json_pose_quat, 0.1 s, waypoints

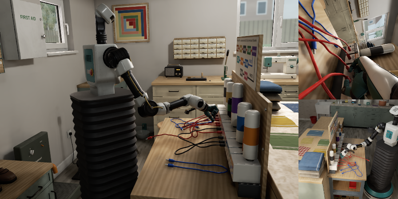R 590 -384 85, 47 -37 -80, 79 57 21, 13, tips 18 27 108, 18 66 108, 7 44 71, -10 40 65, -21 39 58. Base. Camera -634 -1465 593, 54 82 -22, 83 -56 -4
{"arm": {"position": [0.590, -0.384, 0.085], "rotation": [0.311, 0.461, 0.830, -0.047], "gripper": 0.013, "thumb": [0.018, 0.027, 0.108], "index": [0.018, 0.066, 0.108], "middle": [0.007, 0.044, 0.071], "ring": [-0.010, 0.040, 0.065], "little": [-0.021, 0.039, 0.058]}, "base": [0.000, 0.000, 0.000]}

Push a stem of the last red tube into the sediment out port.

{"arm": {"position": [0.586, -0.381, 0.102], "rotation": [0.309, 0.460, 0.831, -0.048], "gripper": 0.015, "thumb": [0.018, 0.026, 0.107], "index": [0.017, 0.068, 0.108], "middle": [0.007, 0.044, 0.074], "ring": [-0.010, 0.040, 0.066], "little": [-0.021, 0.039, 0.060]}}
